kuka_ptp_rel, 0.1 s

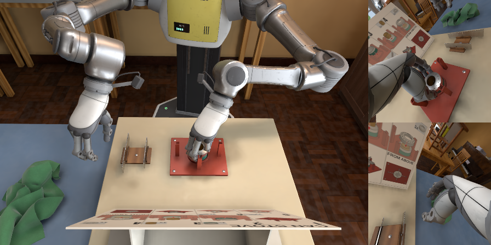R joints 86 38 -56 66 -126 86 -124, 790 -113 133, 0 0 -100, 97 -26 0, 45, tips 14 20 134, 25 81 135, 7 82 135, -11 43 71. L joints 63 53 -57 117 51 -74 56, 669 131 47, 2 -1 -100, -94 34 -2, 48, tips 13 -18 134, 26 -83 135, 7 -82 135, -11 -47 60. Torso joints 573. Camera 1151 178 667, -67 -13 -73, -21 98 2

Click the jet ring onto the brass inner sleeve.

R: PTP_REL {A1 -0.01, A2 -0.08, A3 -0.01, A4 -0.19, A5 -0.01, A6 -0.07, A7 -0.10}
R: GRIP(45.5)
L: PTP_REL {A1 -0.37, A2 -0.17, A3 -0.20, A4 -0.24, A5 -0.44, A6 0.32, A7 -0.06}
L: GRIP(33.3)
